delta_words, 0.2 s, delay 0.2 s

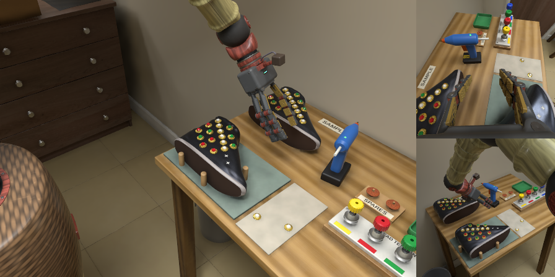R 199 554 738, 49 78 -38, -60 -1 -80, 72. Camera 694, 0 63 78, 100 0 0

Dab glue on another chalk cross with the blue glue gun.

R right 97 down 23 away 3 tipnear 12 cw 1 tipright 18
